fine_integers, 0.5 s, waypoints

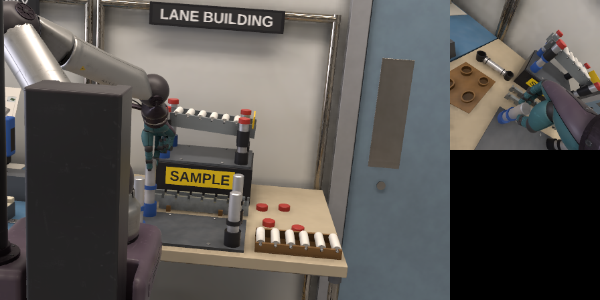R 514 -29 1009, -1 2 -100, 100 -6 -1, 20, tips 14 27 125, 25 61 126, 6 63 126, -10 43 56, -22 42 51. Camera -931 -210 1408, 97 -1 -23, 1 -100 7
51356,-2937,100892,-22722,-21437,-117,2035,1394,2702,12461,2456,6147,12613,612,6327,12595,-1011,4311,5585,-2182,4157,5100

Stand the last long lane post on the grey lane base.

51353,-2964,100261,-22728,-21434,-132,577,1690,4302,11962,2247,5121,12293,564,5669,12334,-1043,4256,5600,-2113,4077,5163
